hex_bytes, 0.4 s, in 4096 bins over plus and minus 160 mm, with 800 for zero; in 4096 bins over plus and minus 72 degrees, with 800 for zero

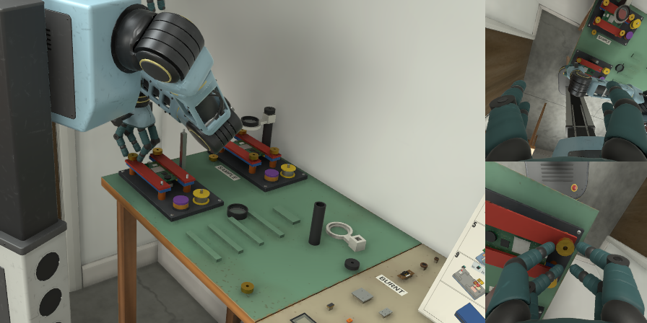R -214 692 1390, 0 100 0, -87 0 49, 29, tips 19 -23 131, 19 22 131, -19 13 128, -19 -12 128. L -232 321 1450, 0 100 0, 86 0 -50, 112, tips 19 66 131, 19 -66 131, -19 -66 131, -19 66 131. Base. Camera 759, 4 45 89, 100 -8 0

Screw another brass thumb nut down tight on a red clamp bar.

8868627FE7FD801314B568008167FF8007E87FF8008358128007D7812800800800800800800000800800800800800800800800800800800800800800800
